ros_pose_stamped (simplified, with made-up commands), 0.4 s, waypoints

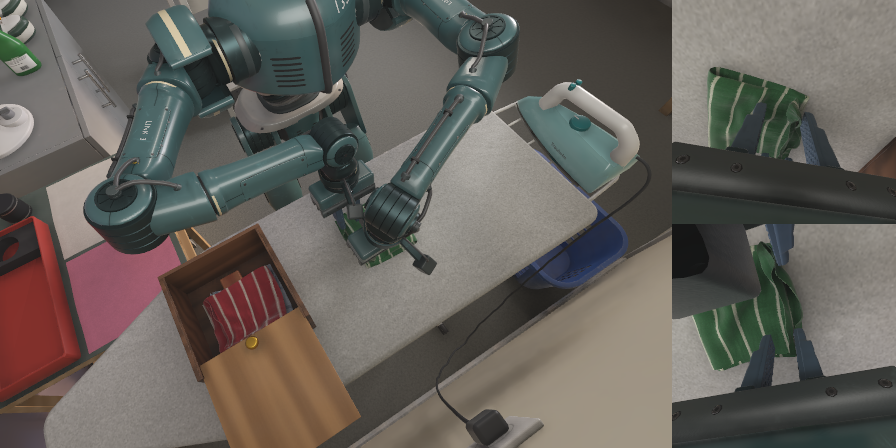R 368 -91 158, 15 0 -99, -2 -100 0, 24. L 452 -83 160, -15 2 -99, 1 -100 -2, 41. Base. Camera 660 -255 813, -40 19 -90, 52 85 -6
right_pose: {position: {x: 0.3675, y: -0.0910, z: 0.1579}, orientation: {x: -0.997, y: 0.009, z: -0.077, w: 0.000}}
right_gripper: {position: 0.0235}
left_pose: {position: {x: 0.4523, y: -0.0830, z: 0.1597}, orientation: {x: -0.997, y: -0.007, z: 0.075, w: 0.009}}
left_gripper: {position: 0.0405}
base: {forward: 0.0000, left: 0.0000, turn_left: 0.000}

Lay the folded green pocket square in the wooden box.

right_pose: {position: {x: 0.3705, y: -0.0899, z: 0.1737}, orientation: {x: -0.997, y: 0.033, z: -0.075, w: 0.001}}
right_gripper: {position: 0.0325}
left_pose: {position: {x: 0.4323, y: 0.0006, z: 0.2087}, orientation: {x: -0.962, y: -0.267, z: 0.051, w: 0.018}}
left_gripper: {position: 0.0690}
base: {forward: -0.0001, left: 0.0000, turn_left: 0.000}
